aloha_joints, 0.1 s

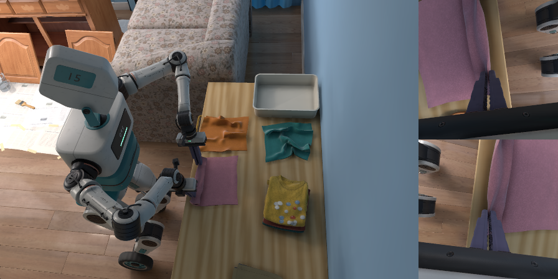R joints 107 36 -123 121 -97 50 -5, 405 -87 37, 15 23 -96, 99 0 15, 4. L joints 92 41 -106 120 -102 63 -9, 407 88 35, 14 -22 -96, -99 0 -15, 6. Torso joints 306. Base. Camera 756 -845 1493, -17 58 -79, 98 14 -11
[1.608, 0.710, -1.841, 2.089, -1.779, 1.096, -0.165, 0.05, 1.875, 0.621, -2.143, 2.107, -1.696, 0.865, -0.094, 0.03, 0.306, 0.000, 0.000, 0.000]

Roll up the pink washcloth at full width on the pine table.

[1.595, 0.684, -1.799, 1.931, -1.535, 1.140, -0.349, 0.03, 1.836, 0.618, -2.089, 1.950, -1.397, 0.926, -0.356, 0.04, 0.306, 0.000, 0.000, 0.000]
